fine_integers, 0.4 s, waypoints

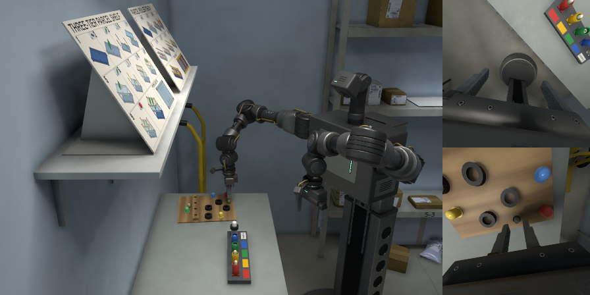R 322 -530 55, 0 0 -100, -45 -89 0, 28. L 368 117 286, 0 0 -100, 0 -100 0, 110. Base. Camera 1267 1041 1060, -46 -80 -37, -87 50 -1
32242,-53030,5511,-30525,7258,8,2816,36835,11708,28605,-31415,-20,-5,11000,0,0,0

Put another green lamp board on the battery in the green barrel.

32216,-53142,2702,-30530,7255,6,2816,36857,11728,28594,-31418,-20,-3,11000,1,0,-4
